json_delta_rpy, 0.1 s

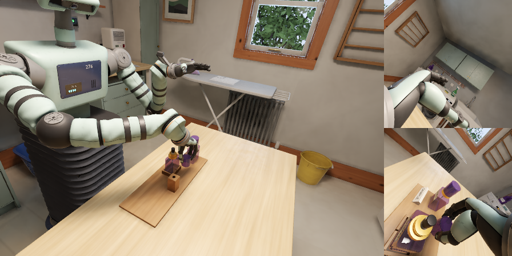R 578 30 77, 0 -1 -100, 35 94 0, 27, tips 13 16 104, 21 55 105, 5 55 105. L 515 178 375, 77 -63 7, -61 -77 -19, 81, tips 13 10 103, 18 -89 104, 3 -89 105. Camera 820 -515 518, -35 81 -46, 89 44 10

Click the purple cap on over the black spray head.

{"right": {"position": {"x": -6.1, "y": -2.5, "z": 22.9}, "grip": 0.15}}
